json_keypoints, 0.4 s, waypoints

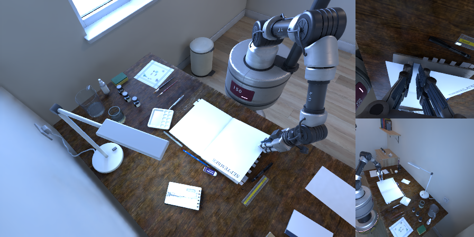R 384 269 79, 0 -36 -93, 100 0 0, 15. Camera 884 284 948, -34 -42 -84, -67 74 -10
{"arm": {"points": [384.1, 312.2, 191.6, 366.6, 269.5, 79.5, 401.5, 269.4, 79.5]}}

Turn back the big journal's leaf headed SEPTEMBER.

{"arm": {"points": [384.0, 256.5, 282.2, 368.0, 228.4, 165.6, 399.2, 228.1, 165.6]}}
